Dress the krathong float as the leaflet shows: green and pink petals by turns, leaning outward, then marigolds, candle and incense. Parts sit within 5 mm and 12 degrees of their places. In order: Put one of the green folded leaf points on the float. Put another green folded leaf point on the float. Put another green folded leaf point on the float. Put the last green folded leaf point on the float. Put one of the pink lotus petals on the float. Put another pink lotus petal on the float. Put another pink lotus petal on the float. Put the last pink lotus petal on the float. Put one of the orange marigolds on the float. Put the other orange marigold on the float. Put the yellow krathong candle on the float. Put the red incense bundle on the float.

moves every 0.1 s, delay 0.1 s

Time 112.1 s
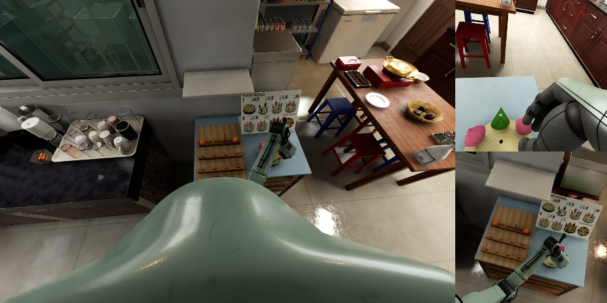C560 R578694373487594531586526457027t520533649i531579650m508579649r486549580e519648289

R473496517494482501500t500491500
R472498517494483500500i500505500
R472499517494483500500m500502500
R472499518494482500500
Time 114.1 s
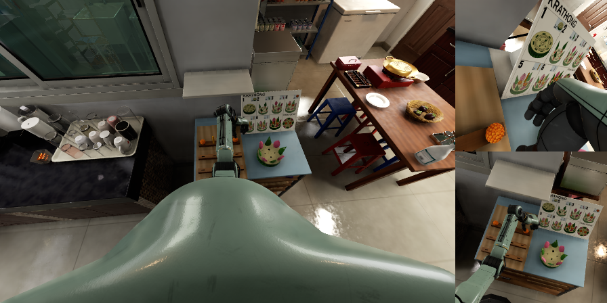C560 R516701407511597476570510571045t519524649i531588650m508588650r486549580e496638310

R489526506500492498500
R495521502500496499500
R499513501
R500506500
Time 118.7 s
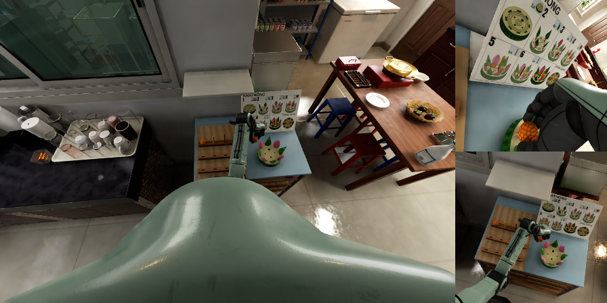C560 R548696390514596477564509577031t519531649i531581649m508582650r486550573e509648293

R538515479
R528519485t501504499
R517521491
R507517496
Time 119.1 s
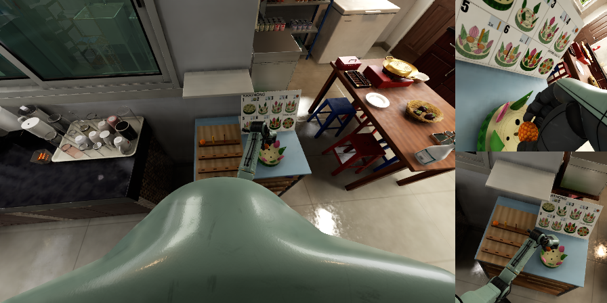C560 R563703382514596477564509576032t520531649i531581649m508581650r486550573e513650288

R502511499
R500506500
hold
hold
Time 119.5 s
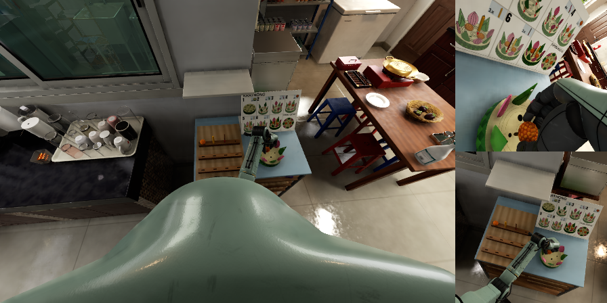C560 R564707382514596477564509576032t520531649i531581649m508581650r486550573e513650287

hold
R499503500t501509499i499497500m500495499
R499506500500499500500t501514497i499494499m500493498r500500499
Rt501517496i499492498m500491497r500501497
Ri499492498
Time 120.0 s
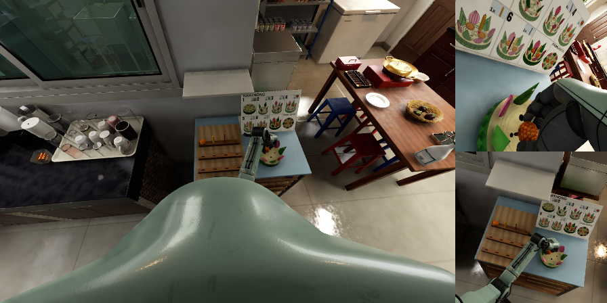C560 R564709382514596477563509577030t520532649i531580650m508581650r486550573e513650287

Rt501517496r500501497
Rr500501497
hold
R501502500
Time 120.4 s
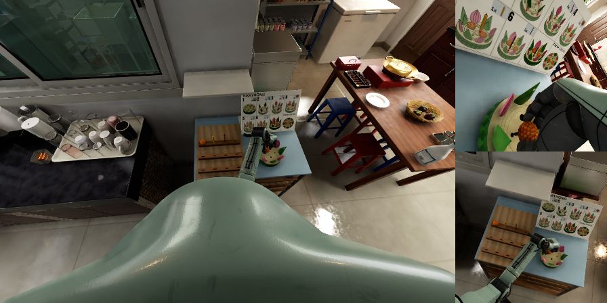C560 R564709382514596477563509577029t520532649i531580650m508581650r486551569e513650287

R501504500
R500505500
R500505500
R500506500500500499500
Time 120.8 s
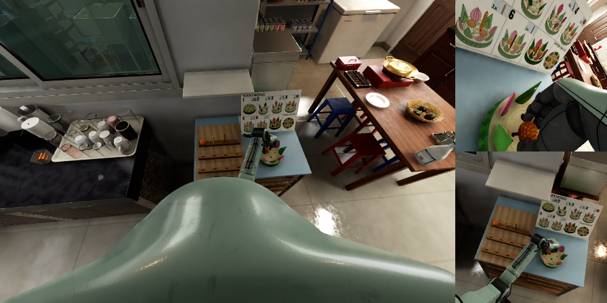C560 R564711382514596477563509577029t520532649i531580650m508581650r486551568e513650287

R500506500
R500505500t501516496
R500505500t501512497i499495499m500494498
R500506500
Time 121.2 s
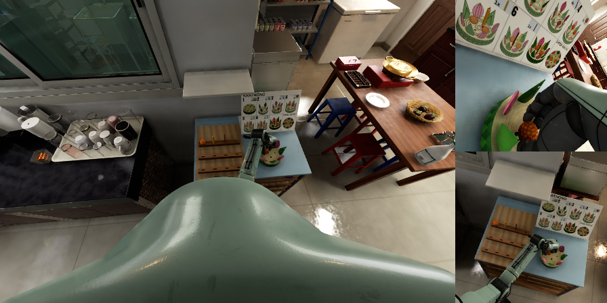C560 R564713382515596477563509577030t520532649i531580650m508581650r486551568e513650287

R500506500
R500505500
R500505500
R500505500
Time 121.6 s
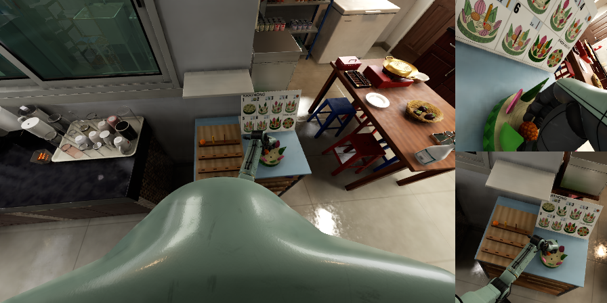C560 R564716382515596477563509577030t520532649i531580650m508581650r486551568e513650287

R500504500
hold
Rt500514497i499494499m500493498
Rt501516496i499493498
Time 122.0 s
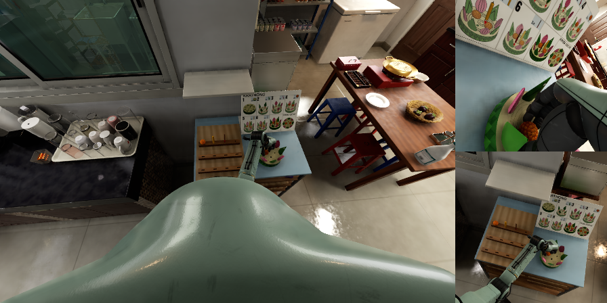C560 R564717382515596477563508577030t520531649i531580650m508581650r486551568e513650288

Rt501514497i499494499
Rt501506499i500498499m500497499
Rt501500500i500501500m500501500
Rt500499500
Rt500499500i500501500m500501500
Rt500499500i500501500m500501500
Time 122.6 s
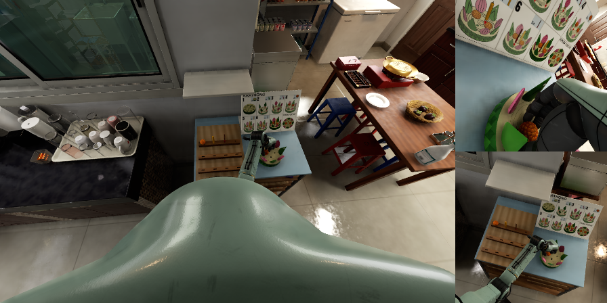C560 R564717382515596477563508577033t520530649i531581650m508582650r486551568e513650288

Rt500498500i500503500m500502500
R500500500t500497500i500504500m500504500
Ri500505500m500503500
Rm500501500
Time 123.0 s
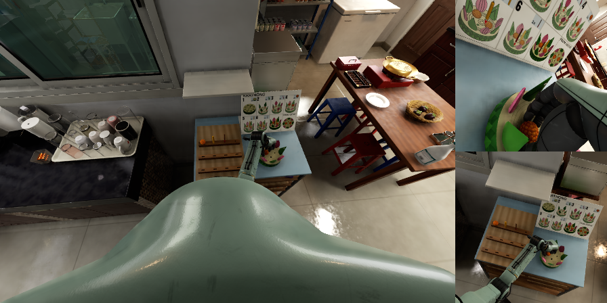C560 R564717382515596477563508577039t520527649i531584649m508586650r486551568e513650288

hold
R500495500
R500488500
R499479500i500500501r500498504
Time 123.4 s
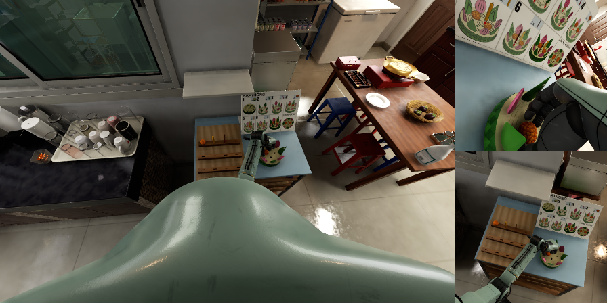C560 R564715382515596477563508577041t520526649i531586650m508586650r486551568e513650287

R498471500r500497507
R489467502499498500500i500499500r500497508
R478466505499495499500m500501500r500499507
R465471507499491497500t500498500i500501500m500502500r500500505
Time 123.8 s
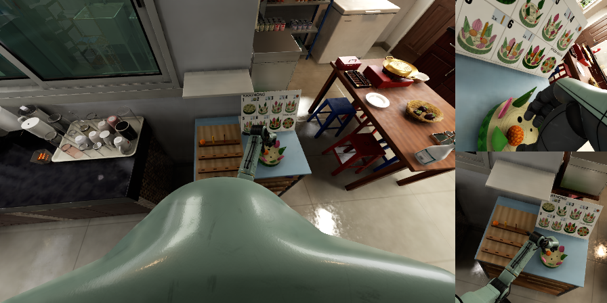C560 R559701383517596478561508579040t520526649i531586650m508586650r486548576e511651287

R454479509498489497500
R448487510498488497500
R447493511499487497500
R447498510499487496500
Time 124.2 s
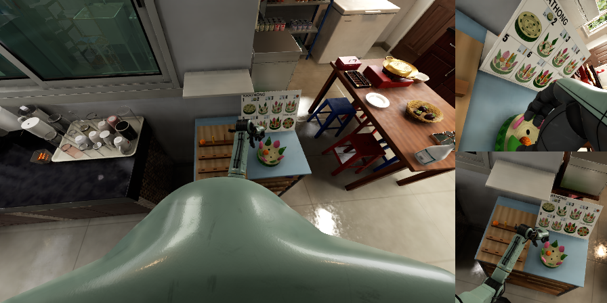C560 R538694387526595480545506589044t520525649i531587650m508587650r486548579e504652285

R447500510499488496500
R446501510499488497500
R446501510500487497500
R447501510500487497500
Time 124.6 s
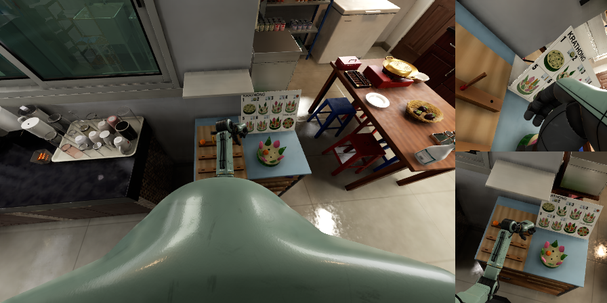C560 R515694392535592485528504596044t520525649i531587650m508587650r486548579e497652285

R447501509500488497500
R447500509501488498500
R447500509501487498500
R448500510501487497500
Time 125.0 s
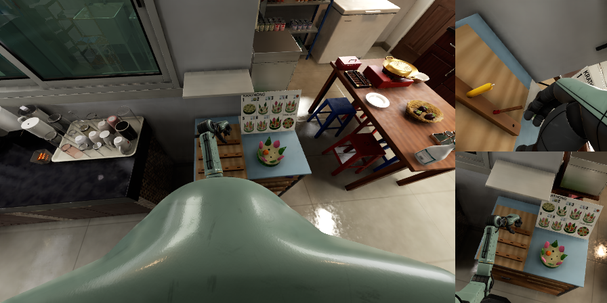C560 R491694396542590493509503600044t520525649i531587650m508587650r486548579e490651287

R448502510501488497500
R448505509501488497500
R449508509501488497500
R452515508502488498500
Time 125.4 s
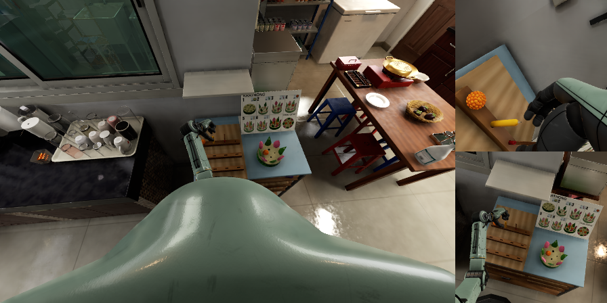C560 R469696400548588503491502600044t520525649i531587650m508587650r486548579e482648290

R458522508502489499500
R470528505501492499500
R483529503501496500500
R493524501501498501500
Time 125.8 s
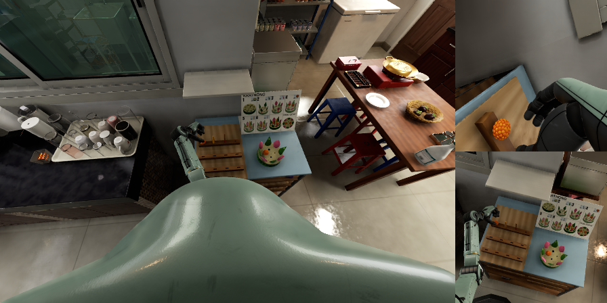C560 R455707403550586510479501598044t520525649i531587650m508587650r486548579e476646293

R499515501
R501507500
hold
hold
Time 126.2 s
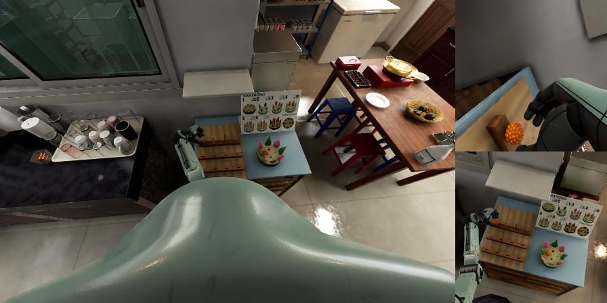C560 R454711403549587511479500598044t520525649i531587650m508587650r486548579e476646293

hold
R500505501
R500511500
R501514500
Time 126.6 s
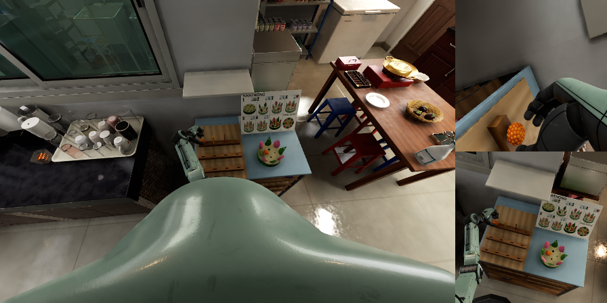C560 R454714403549587511479500598044t520525649i531587650m508587650r486548579e476645293

R500514500
R500511500
R500507499
R500504500
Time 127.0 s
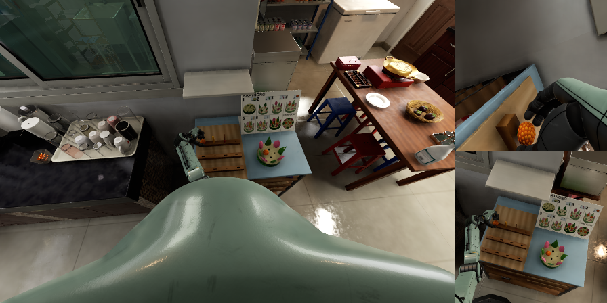C560 R454718403549587511479500598044t520525649i531587650m508587650r486548579e475645294

hold
hold
Rt500503500i500497500m500498500
Rt500506500i500494500m500495500
Ri500494500m500495500
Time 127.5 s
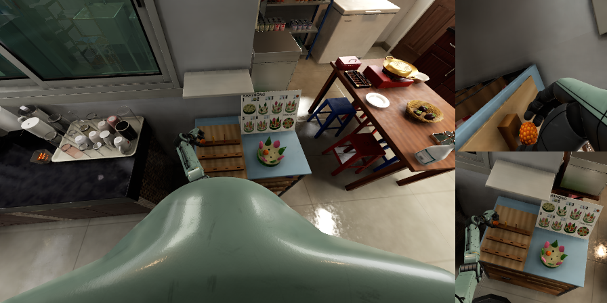C560 R454719403549587511479500598039t520527649i531584650m508585650r486548579e475645295

Rt500505500i500493500m500494500
Rt500505500i500493500m500494500
Rt500499500i500498500m500494500
Rt500503499i499498499m500499499
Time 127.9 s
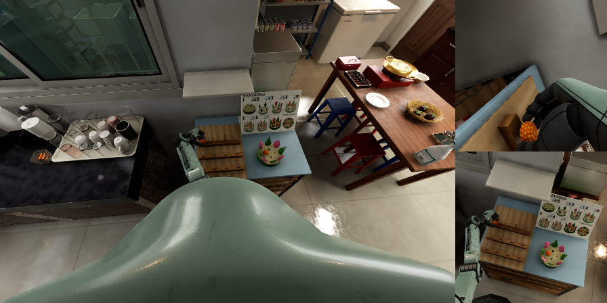C560 R454719403549587511479500598031t520529649i531579651m508580651r486548579e475645295

Rt500506499i499498499r500500498
Rr500500496
hold
Rt501504499m500498499r500501497
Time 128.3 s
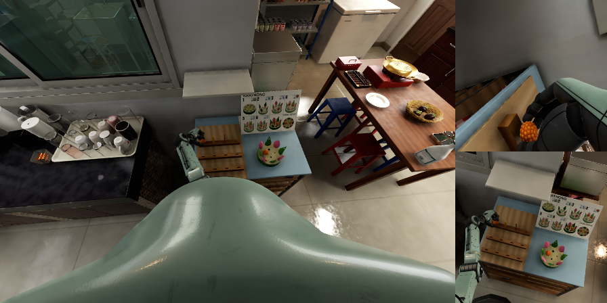C560 R454719403549587511479500598031t519530649i531579650m508581650r486548576e475645295

hold
hold
R500494500
R500488500
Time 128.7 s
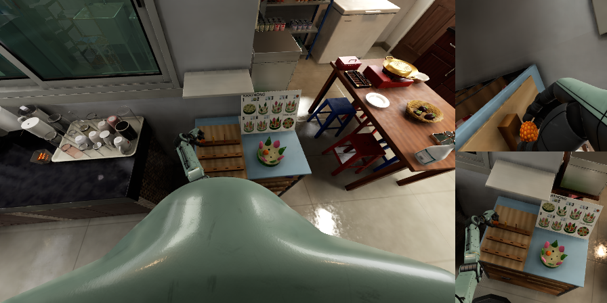C560 R454718403549587511479500598031t520530649i531579650m508581649r486549574e475645294

R500482499
R501478499t500504499m500499500r500500499
R505469500
R511460499
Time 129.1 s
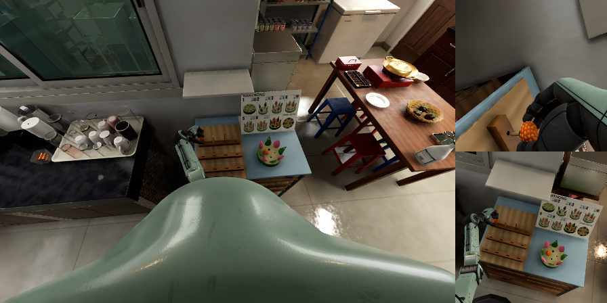C560 R455708403548587511478500598031t520530649i531579650m508581650r486549574e477646292

R523460496499500499500
R535466494
R544475493
R549484492
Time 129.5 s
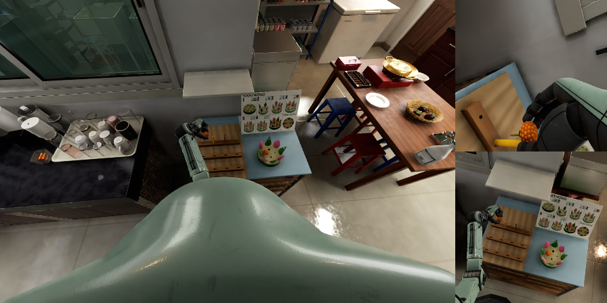C560 R469693401549587511478500598031t519530648i531579650m508581650r486549574e484650287

R552492492
R553497492
R553499491
R552499491
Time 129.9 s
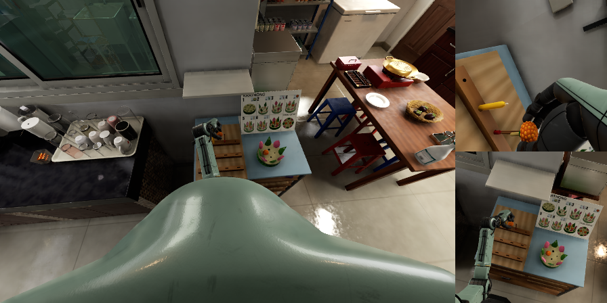C560 R492690397549587511478500598031t519530648i531579650m508581650r486549574e493654280

R552500491
R552500491
R552500492
R552500492
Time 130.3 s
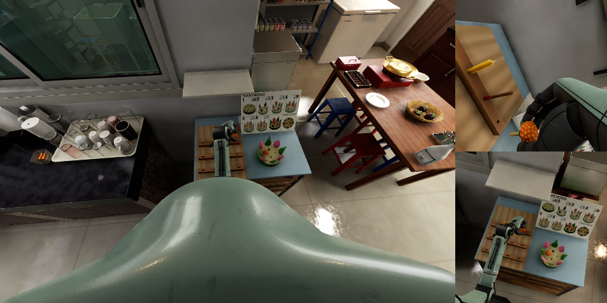C560 R515690394549587511478500598031t519530648i531579650m508581650r486549574e499656275

R553500491500500500500
R552500491
R552500491500500499500
R552500491
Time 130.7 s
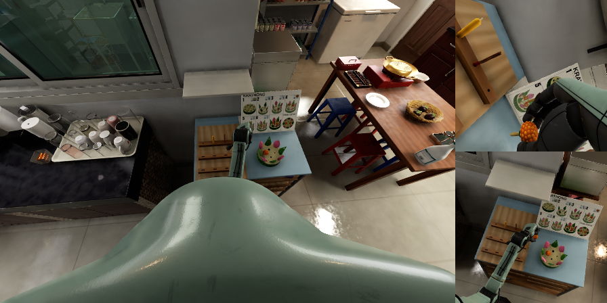C560 R538690390549587511478500597031t519530648i531579650m508581650r486549574e504656273

R552500492
R552501492
R552504491
R550508491
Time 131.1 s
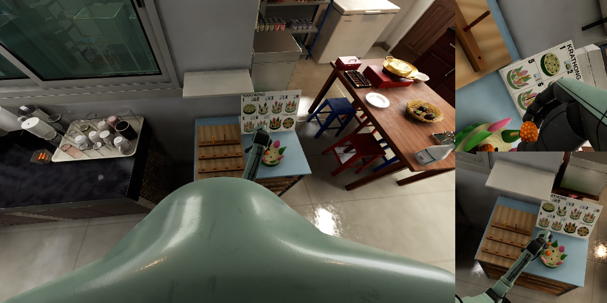C560 R562691386549587511478500597031t519530648i531579650m508581650r486549574e511655274

R546516492
R541523493
R528527495
R515528497
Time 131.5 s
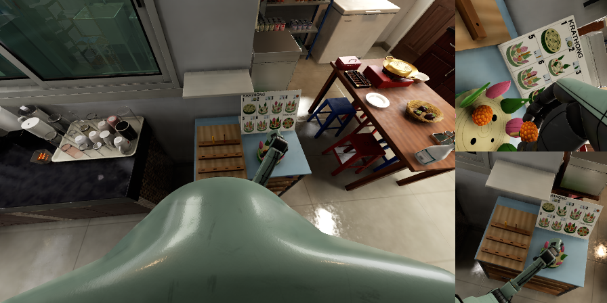C560 R579700383549587511478501598031t519530648i531579650m508581650r486549574e517654276

R506521499
R501513500
hold
R499502500
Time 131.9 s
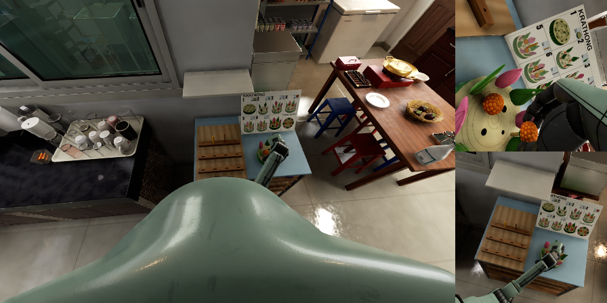C560 R581707383549586511478501598031t519530648i531579650m508581650r486549574e517654276

hold
hold
R499503500t501505499i500496499m499497499
R499506500t501511498i499494498m499495498r500500499
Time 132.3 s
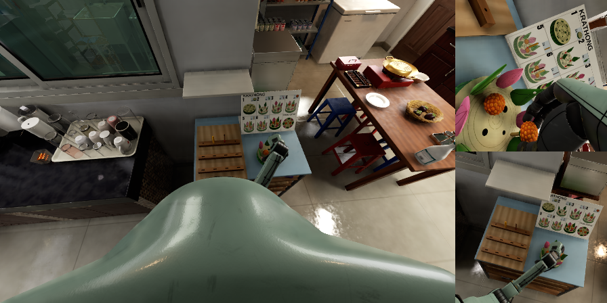C560 R581708383549586511478501598031t519530648i531579650m508581650r486549574e517654276

Rt502516496i499491497m499492497r500501497
Rt502517496m500493498
Ri499491498r500501497
Rt501516496r500501497
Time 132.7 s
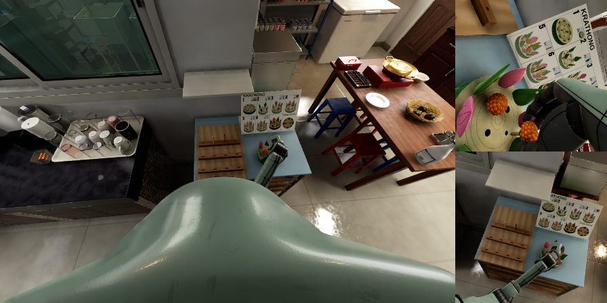C560 R580709383549586511478501598029t520532648i531579650m508580649r486550570e517654276

R500500500
R500502500500499501500
R499505500
R499506500
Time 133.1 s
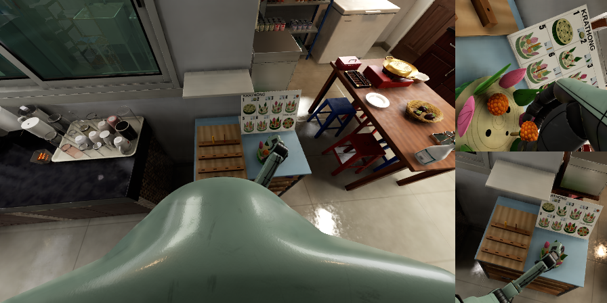C560 R580710383548587511477500597029t519532648i531579650m508580650r486551568e517654276

R499506500
R500505500
R500505500
R500505500
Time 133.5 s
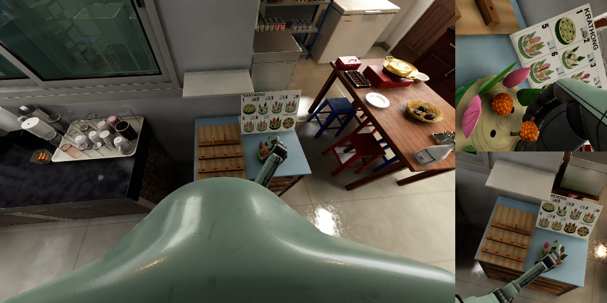C560 R580712383548587511477500597029t519532648i531579650m508580650r486551568e517654276

R500506500
R500506500
R500505500
R500505500
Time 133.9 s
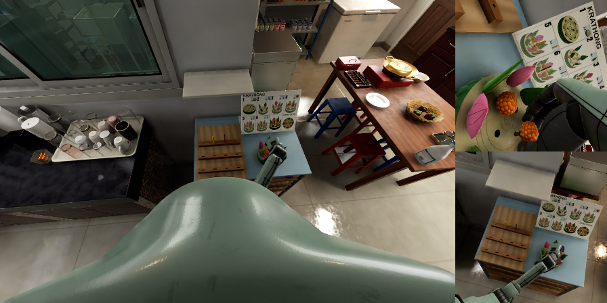C560 R580715383548587511477500597029t519532648i531579650m508580650r486551568e518654276

R500505499
R500505499
R499505500
hold
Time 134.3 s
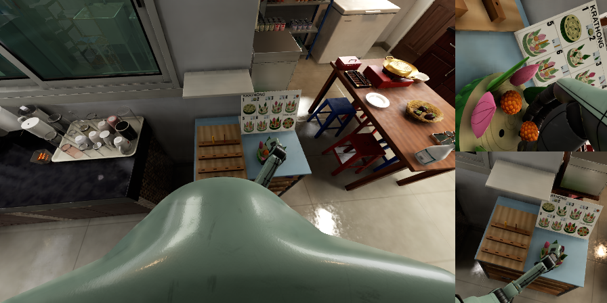C560 R580717383548587511477500597028t519532648i531578650m508580650r486551568e518654276

R500501499500500500500
hold
hold
Rt501508499i499495499m500496499
Rt501500500i500501500m500499500
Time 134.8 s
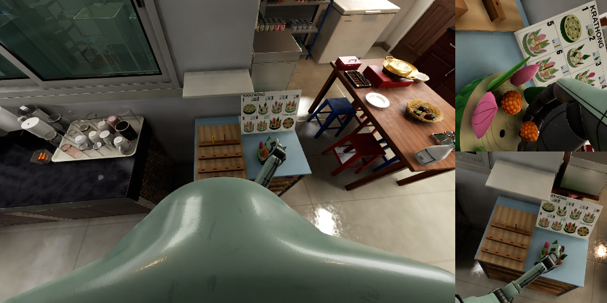C560 R580717383548587512477500597029t519532648i531578650m508580650r486551568e518654276

Rt500499500m500501500
Ri500501500
Rt499500500i500501500m500502500
Ri500502500m500502500
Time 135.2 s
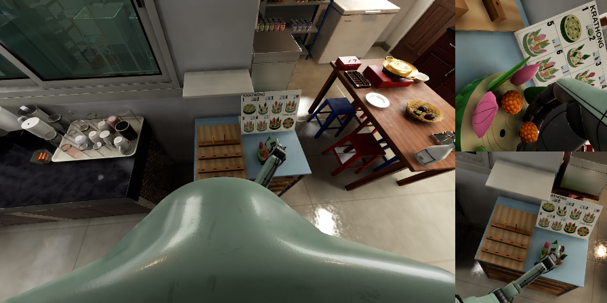C560 R580717383548587512477500597032t519529649i531579650m508581650r486551568e518654276

Rt500497500i500506500m500504500
Rt500497499
R500501501i501506501
Rt500500499i501505501
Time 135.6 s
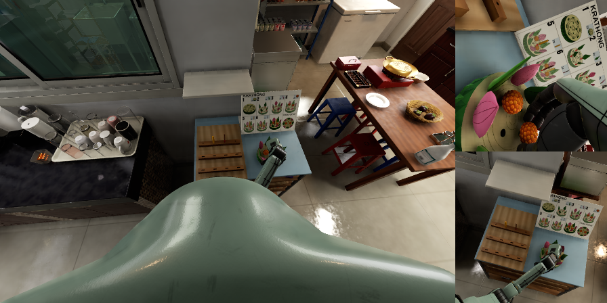C560 R580717383548587511477500597038t519527648i531583650m508585650r486551568e518654276

R500497501t500501500
R500490500
R500480500i500501500r500499503
R500470500r500499506
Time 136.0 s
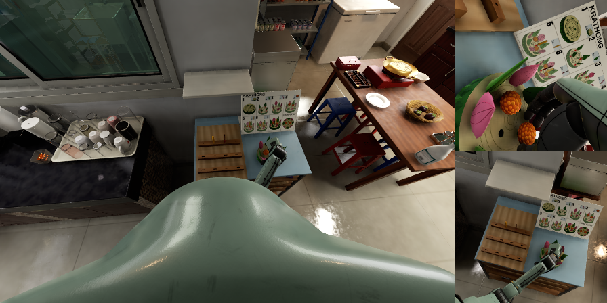C560 R580714383548587511477500597040t519527648i532587651m508585650r486551568e517654275

R500465500t500500501i499499500r500497508
R500464500r500498507
R501470501i499499499r500499505
R501480501r500500503
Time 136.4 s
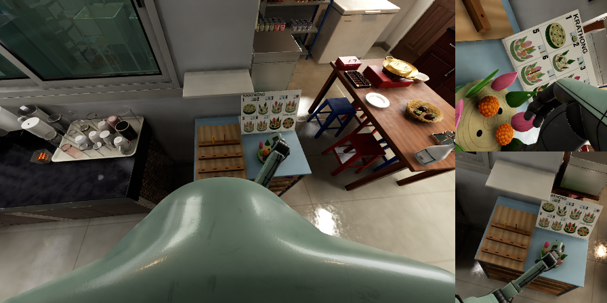C560 R580699383549587512477500597040t519527649i531586651m508585650r486548577e517654276

R500490501
R500496500
Rr500500501
hold
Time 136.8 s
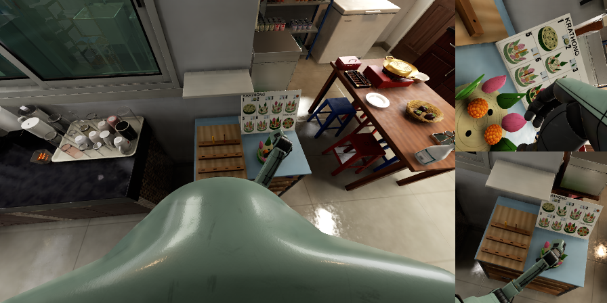C560 R580695383548587511477500597040t519527649i530586650m508585650r486548579e518654276

hold
Rt500498500i500502501
Rt500490502i498512503m499489493
Rt500476502i495521503m498477475
Rt500467500i493528500m499469454
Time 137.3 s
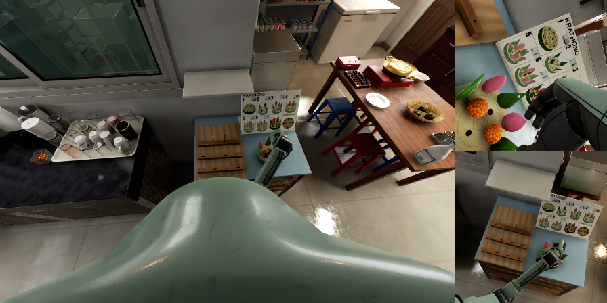C560 R580695383548587511477500597050t519517651i528598653m506573640r486548580e518654276

Rt501473498i492524497m501479450
Rt501483496i494518495
Ri496509497m501499487
Rm501500496
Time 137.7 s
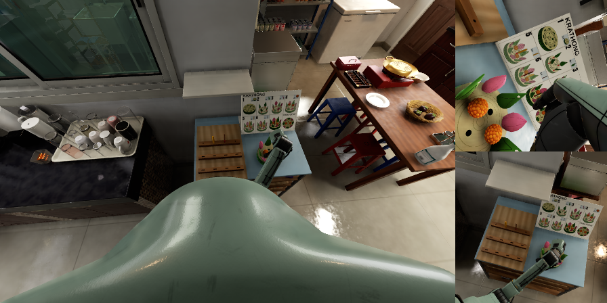C560 R580695383548587511477500597079t520489648i520622650m508552591r486548580e518654276

Rt500498500
hold
hold
R495497502t500508501i500498501
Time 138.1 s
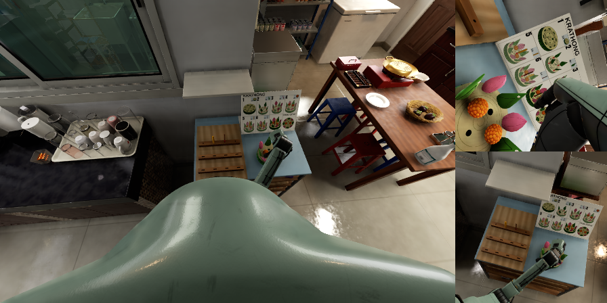C560 R580695383548587511477500597083t520487647i519625648m508552590r486548580e518654276

R488494503500499499500t500511501i500494501
R475494505501496498500t500513501i500491502
R464495508502493497500t500511500i500490501
R455497509503490496500t500511500i500490500
